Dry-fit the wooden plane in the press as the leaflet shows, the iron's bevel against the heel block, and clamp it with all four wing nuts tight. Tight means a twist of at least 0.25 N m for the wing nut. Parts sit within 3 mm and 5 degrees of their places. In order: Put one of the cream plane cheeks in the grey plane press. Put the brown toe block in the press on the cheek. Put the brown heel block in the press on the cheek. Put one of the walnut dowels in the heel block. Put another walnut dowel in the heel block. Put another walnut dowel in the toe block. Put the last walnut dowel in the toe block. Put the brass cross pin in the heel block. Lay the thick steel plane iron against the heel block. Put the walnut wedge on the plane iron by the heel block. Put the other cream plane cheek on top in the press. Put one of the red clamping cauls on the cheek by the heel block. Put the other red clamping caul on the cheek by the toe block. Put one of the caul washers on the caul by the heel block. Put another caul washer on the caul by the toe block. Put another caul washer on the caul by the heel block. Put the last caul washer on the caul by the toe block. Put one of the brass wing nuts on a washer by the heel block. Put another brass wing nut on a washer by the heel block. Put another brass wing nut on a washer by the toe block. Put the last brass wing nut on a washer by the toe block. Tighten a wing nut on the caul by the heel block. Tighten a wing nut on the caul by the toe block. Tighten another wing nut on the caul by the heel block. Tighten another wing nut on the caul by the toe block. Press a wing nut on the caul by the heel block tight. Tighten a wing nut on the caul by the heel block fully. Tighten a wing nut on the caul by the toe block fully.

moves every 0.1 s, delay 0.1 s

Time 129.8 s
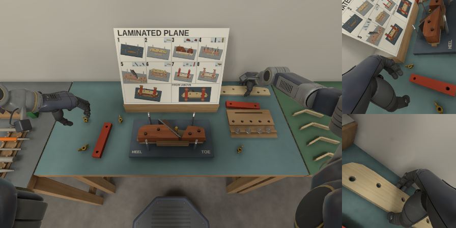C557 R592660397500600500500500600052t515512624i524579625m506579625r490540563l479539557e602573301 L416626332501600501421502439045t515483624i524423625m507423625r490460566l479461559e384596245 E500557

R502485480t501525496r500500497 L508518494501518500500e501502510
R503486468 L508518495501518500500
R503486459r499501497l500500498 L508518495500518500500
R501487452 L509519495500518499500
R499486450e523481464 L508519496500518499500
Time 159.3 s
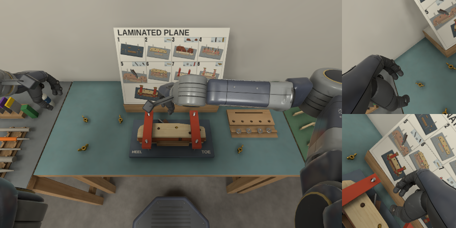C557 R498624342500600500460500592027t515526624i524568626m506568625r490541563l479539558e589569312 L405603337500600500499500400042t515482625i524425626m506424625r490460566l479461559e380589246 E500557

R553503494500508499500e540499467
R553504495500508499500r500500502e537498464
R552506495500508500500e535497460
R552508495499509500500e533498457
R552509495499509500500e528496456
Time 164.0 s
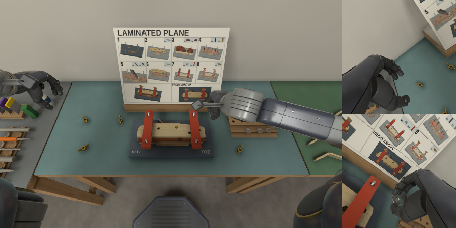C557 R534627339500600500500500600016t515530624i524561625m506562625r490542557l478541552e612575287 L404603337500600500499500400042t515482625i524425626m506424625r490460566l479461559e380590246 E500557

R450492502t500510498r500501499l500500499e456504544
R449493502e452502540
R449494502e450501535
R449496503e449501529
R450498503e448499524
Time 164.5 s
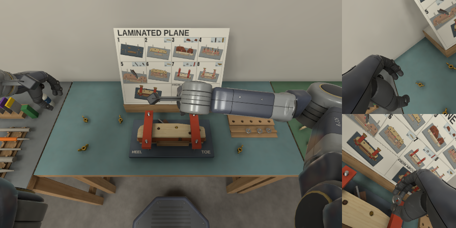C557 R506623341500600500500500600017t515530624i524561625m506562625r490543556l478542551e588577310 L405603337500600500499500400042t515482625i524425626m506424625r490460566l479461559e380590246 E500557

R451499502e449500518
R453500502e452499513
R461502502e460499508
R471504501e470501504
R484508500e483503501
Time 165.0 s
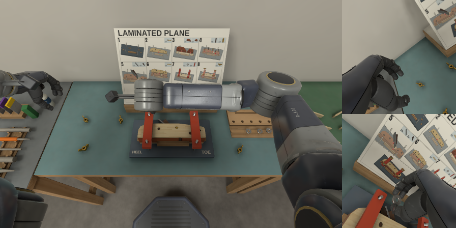C557 R481624343500600500500500600017t515530624i524561625m506562625r490543556l478542551e561577320 L405604337500600500499500400042t515482625i524425626m506424625r490460566l479461559e380590246 E500557

R494511500
R500508499
hold
hold
hold
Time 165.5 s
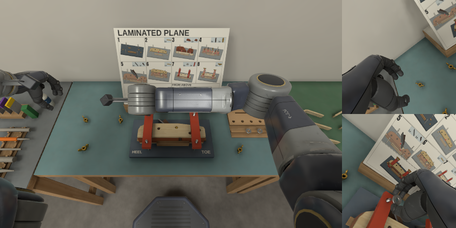C557 R478627343500600500500500600017t515530624i524561625m506562625r490543556l478542551e557579320 L405603337500600500499500400042t515482625i524425626m506424625r490460566l479461559e380590246 E500557

hold
hold
R502499499 L501499499
hold
hold
hold
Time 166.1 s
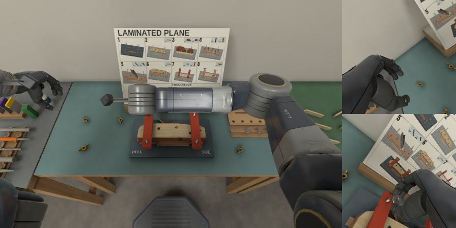C557 R478627343500600500500500600017t515530624i524561625m506562625r490543556l478542551e557579320 L405603337500600500499500400042t515482625i524425626m506424625r490460566l479461559e380590246 E500557

R497506500t501509497i499496499
R494512501t501508498m500496499
R496512501t501507498i499497499m500497499
R500509500l501500501
R503506500t501506499r500500501
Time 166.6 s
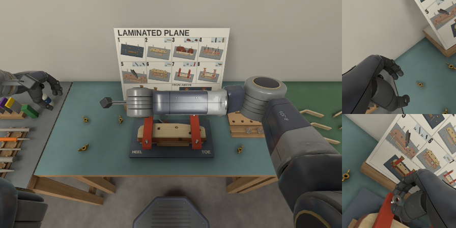C557 R476632344500600500500500600017t515530624i524561625m506563625r490543556l478542551e555581319 L405603337500600500499500400042t515482625i524425626m506424625r490460566l479461559e380590246 E500557

R504504501
R502503500i500497500l500500501
R501503499r500500501
R501503499t500505499m500498500l500499501
R501502499r500499501l501499501
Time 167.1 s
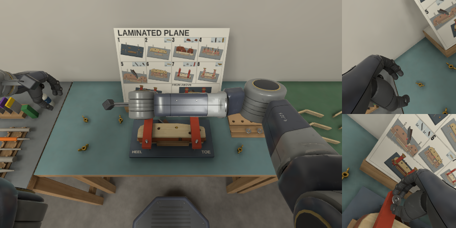C557 R477634344500600500500500600017t515529624i524561626m506562625r490543557l478542552e556582319 L405603337500600500499500400042t515482625i524425626m506424625r490460566l479461559e380590246 E500557

Rm500498499r500499501l501499501
hold
hold
Rt500503500i500499500m500499500
R501499499t499500500i500499500m500500501
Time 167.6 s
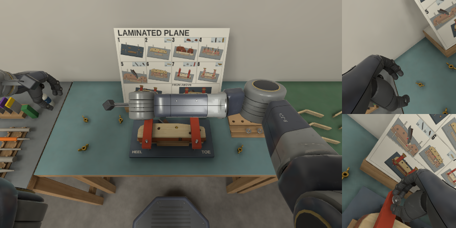C557 R477635344500600500500500600018t515529624i524561626m506563625r490542559l479540553e556582318 L405603337500600500499500400042t515482625i524425626m506424625r490460566l479461559e380590246 E500557

R501498499t500498500i500502500m500502500
R501497499t500497500i500503500m500503500
R504493499t501496500i500505500m500504500
R510489498t500495500i500508500m500505500r500500502l500500501e508493502
R524489497t500498500i500506500r500498503e522493500
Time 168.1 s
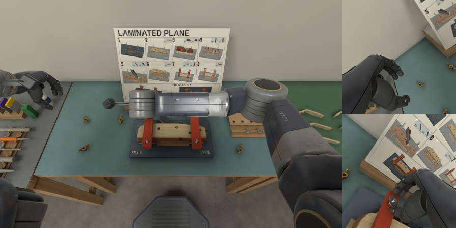C557 R478633344500600500500500600025t515525625i524565626m506566626r490542559l479540553e557582318 L405603337500600500499500400042t515482625i524425626m506424625r490460566l479461559e380590246 E500557

R538492496i499503500r500498503l500499502e535496496
R548494496r500498503
R553494495r500500502l500500502
R554495495r500500502l500500502e551497480
R554497495r500500502e551494476
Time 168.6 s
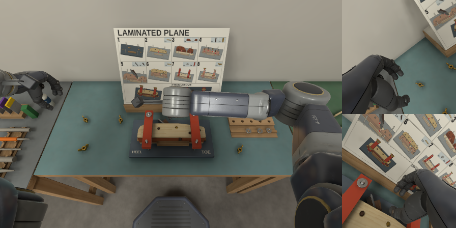C557 R501629342499600500500500600030t515524625i523570626m506569626r490539563l478540556e577580314 L405603337500600500499500400042t515482625i524425626m506424625r490460566l479461559e380590246 E500557

R554498495l500500502e549493471
R554499495r500500502e549493465
R554499495r500501501l500500502e547492459
R554500495r500501501e543492454
R555502495l501499502e539488450
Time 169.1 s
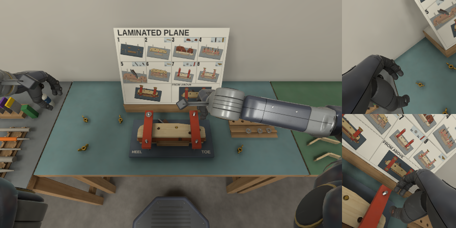C557 R530628340500600500500500600030t515524625i523569626m506569626r490540565l478540558e605577296 L404603337500600500499500400042t515482625i524425626m506424625r490460566l479461559e380590246 E500557

R555504495e534487447
R554505495e526486448
R553507495e521485449
R553510496e515485452
R552513496e510487456
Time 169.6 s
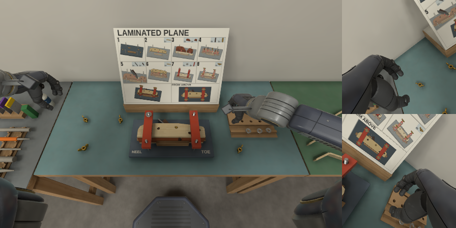C557 R559631338500600500500500600030t515524625i523569626m506569626r490540566l479539560e622569267 L404603337500600500499500400042t515482625i524425626m506424625r490460566l479461559e380590246 E500557

R548519496e506490464
R542524496
R531527497
R519529498
R509529498
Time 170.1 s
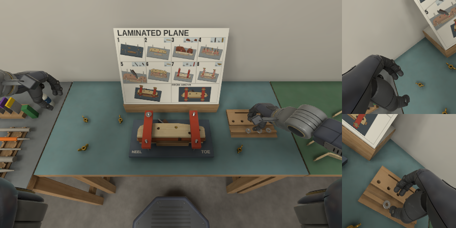C557 R581644337500600500500500600030t515524625i523569626m506569626r490540566l479539560e625566250 L404603337500600500499500400042t515482625i524425626m506424625r490460566l479461559e380590247 E500557

R503526499
R500515499
hold
hold
hold
hold
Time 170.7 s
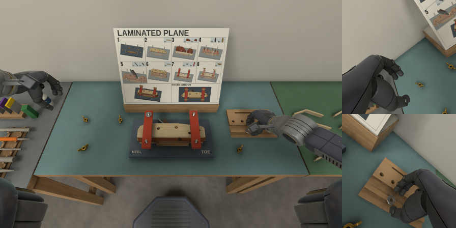C557 R583653337500600500500500600030t515524625i523569626m506569626r490540566l479539560e624574248 L404603337500600500499500400042t515482625i524425626m506424625r490460566l479461559e380590247 E500557

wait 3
R499505500
R499511500
R499514500
R499513499e497509502
R500507499e499504502
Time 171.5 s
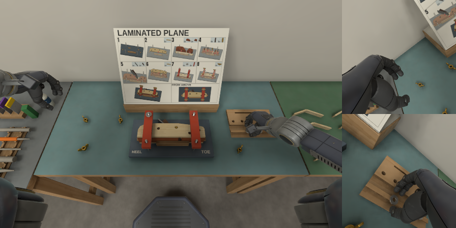C557 R582657337500600500500500600030t515524625i523569626m506569626r490540566l479539560e623577248 L404603337500600500499500400042t515482625i524425626m506424625r490460566l479461559e380590247 E500557

R500502499e500501501
Re500500501
hold
Rt500505500i500493500m500495500
Rt500506500i500492499
R501500499t500506500i500492499m500494500
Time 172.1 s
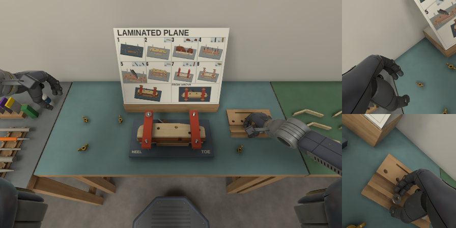C557 R582659337500600500500500600029t515525625i523568626m506569626r490540566l479539560e622578249 L404603337500600500499500400042t515482625i524425626m506424625r490460566l479461559e380589247 E500557

Rt500505500i500493500m500494500
R500500499t500500499i500499500m500494500
Rt500504499i500498499m500498499
Rt501509498i499497498m500498498r500500498l500501498
Rt501511498m500498498r500500497l500500497
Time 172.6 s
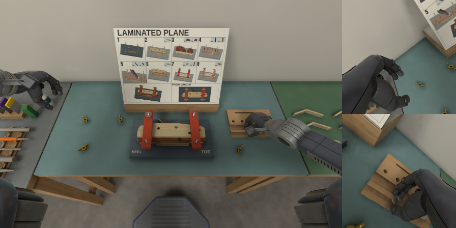C557 R582659337500600500500500600019t515528625i524561626m506562626r490540566l479539560e622578249 L404603337500600500499500400042t515482625i524425626m506424625r490460566l479461559e380590247 E500557

R500499499t501509498l501500497
R499493499i500495499m500495498r500500497l501500497
R497486500r500500497
R489483501t500508498l500500498
R479482501r499500497l500500498
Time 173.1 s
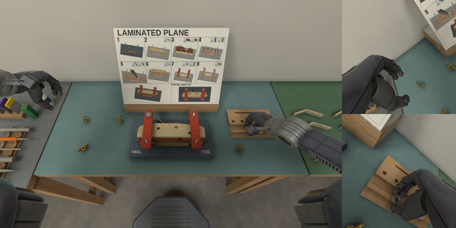C557 R582656337500600500500500600017t515530624i524561626m506563625r491540562l480539556e623576249 L404603337500600500499500400042t515482625i524425626m506424625r490460566l479461559e380590247 E500557

R469479502t500509497l500500498
R461476504m500495498r500501497l500501498e496507523
R457475504t501510497l500501498e494507531
R456475504i498495498m500494498r500501498e492509535
R455475504t502511497i498494498r499501498l500501499e488509540
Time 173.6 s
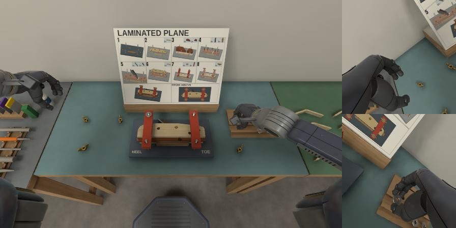C557 R564644339500600500500500600016t515530624i524561626m506563625r490541558l479540553e621579258 L404603337500600500499500400042t515482625i524425626m506424625r490460566l479461559e380590247 E500557

R455475504l500501499e484507544
R455476504r500501499e480505547
R455477504r500502499l500501499e476504548
R457479503e473502546
R460481503e471500542
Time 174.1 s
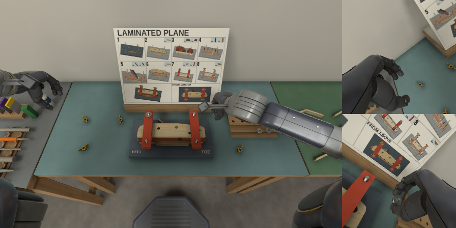C557 R539631342500600500500500600016t515530624i523561625m506563625r490542556l478541551e612583282 L404603337500600500499500400042t515482625i524425626m506424625r490460566l479461559e380590246 E500557

R466485503e473498535
R474490502
R486500500
R495509499
R499508499
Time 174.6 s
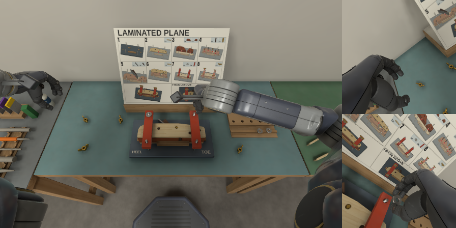C557 R523625343500600500500500600016t515530624i523561625m506563625r490543556l478542551e600583298 L404603337500600500499500400042t515482625i524425626m506424625r490460566l479461559e380590246 E500557

hold
R501500499
hold
hold
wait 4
R497506499t500510498i499495498m500495498
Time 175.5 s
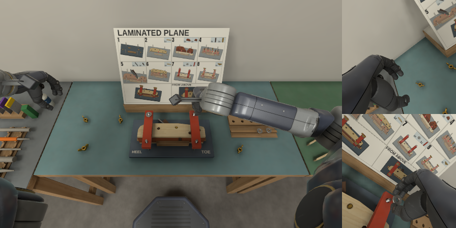C557 R523627343500600500500500600016t515530624i523561625m506563625r490543556l478542551e600584298 L404603337500600500499500400042t515482625i524425626m506424625r490460566l479461559e380590246 E500557

R494513499t500509498
R496513500t500508499i500496499m500496499
R500509500t500508498i500497499r500500501
R502506500t501507498l501500501
R503504500l501499501
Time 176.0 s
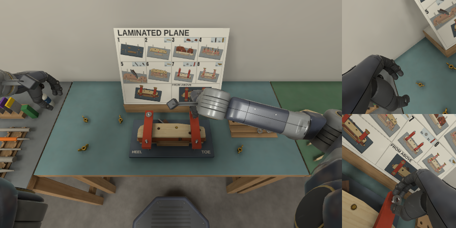C557 R521633344500600500500500600017t515530625i524561625m506563626r490543556l478542551e598587298 L404603337500600500499500400042t515482625i524425626m506424625r490460566l479461559e380590246 E500557

R502503500r500499501
R501502500m500496498r500499501l500499501
R500502499
R500502499t500506499r500500501l500500501e500498502
R501501499m500497499
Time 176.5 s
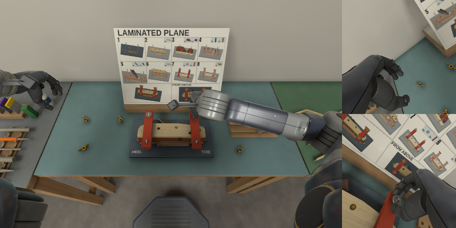C557 R521634344500600500500500600017t515530624i524561625m506563625r490542558l478541552e598587297 L404603337500600500499500400042t515482625i524425626m506424625r490460566l479461559e380590246 E500557

hold
R501500498
hold
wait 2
Rt500503499i500499499m500498499
R501499499t501500500i500499500m500499500
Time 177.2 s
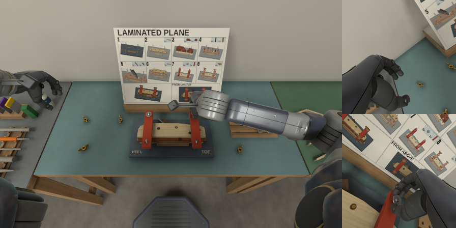C557 R521634344500600500500500600017t515530625i524561625m506563626r490542558l478541553e598587297 L404603337500600500499500400042t515482625i524425626m506424625r490460566l479461559e380589246 E500557

R501498499t500498500i500501500m500501500
R501497499t500497500i500503500m500503500
R501491499t500496500i500504500m500504500
R503485499t500496500i500506500m500505500r500500502l500500502
R512489498r500499505
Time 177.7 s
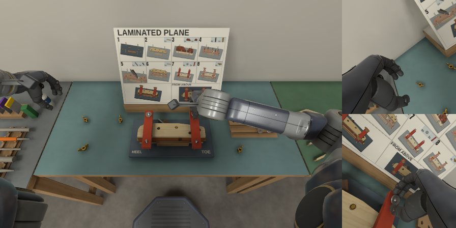C557 R521633344500600500500500600023t515527625i524564625m506566626r490542558l478541553e598586298 L404603337500600500499500400042t515482625i524425626m506424625r490460566l479461559e380589246 E500557

R523498496t500499500l501497503
R535505495r500499504l501498503e526495472
R543508495r500499503l501499504e531492463
R548509494r500500502e529492457
R549511494r500500502l500500502e527492454
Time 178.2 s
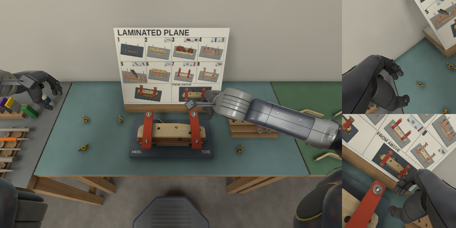C557 R536632342500600500500500600030t515524625i524568625m506569626r490541564l479539557e610584286 L404603337500600500499500400042t515482625i524425626m506424625r490460566l479461559e380590246 E500557

R548512494r500500501l500500501e523489455
R548511494
R548512494
R548513495
R547513495e509483468
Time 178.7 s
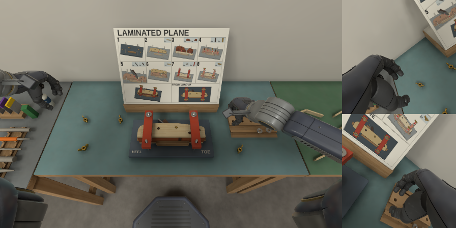C557 R565640340500600500500500600030t515524625i524568625m506569626r490541566l479539559e622577257 L404603337500600500499500400042t515482625i524425626m506424625r490460566l479461559e380590247 E500557

R547513494e507480473
R546513494e505481478
R544513495e504483482
R536512496e502488490
R527511497e501492496
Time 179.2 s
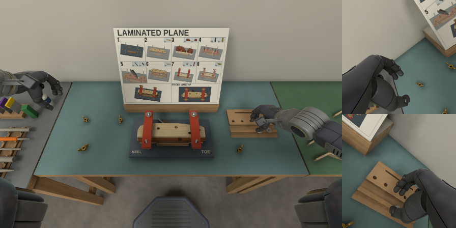C557 R587646337500600500500500600030t515524625i524568625m506569626r490541566l479539559e625568246 L404603337500600500499500400042t515482625i524425626m506424625r490460566l479461559e380590247 E500557

R515512497e500499499
R506513498e499506500
R501508499e499506501
Re499504501
R499500499
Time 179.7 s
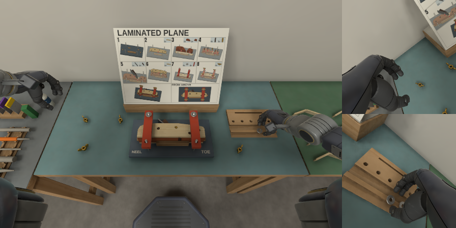C557 R595653337500600500500500600030t515524625i524568625m506569626r490541566l479539559e625568245 L404603337500600500499500400042t515482625i524425626m506424625r490460566l479461559e380590247 E500557

hold
hold
hold
R499499499
hold
R499499500
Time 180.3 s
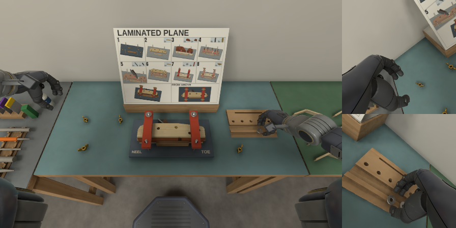C557 R595653337500600500500500600030t515524625i524568625m506569626r490541566l479539559e625568245 L404603337500600500499500400042t515482625i524425626m506424625r490460566l479461559e380590247 E500557

hold
hold
hold
R500506499
R500512498
R500513498
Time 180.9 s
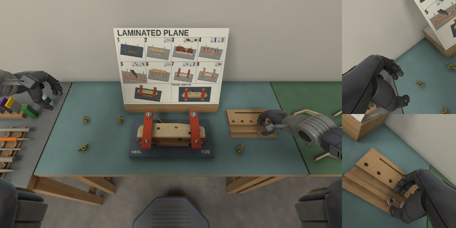C557 R595655337500600500500500600030t515524625i524568625m506569626r490541566l479539559e624571245 L404603337500600500499500400042t515482625i524425626m506424625r490460566l479461559e380590247 E500557

R500512499
R500507499
R500502499
hold
hold
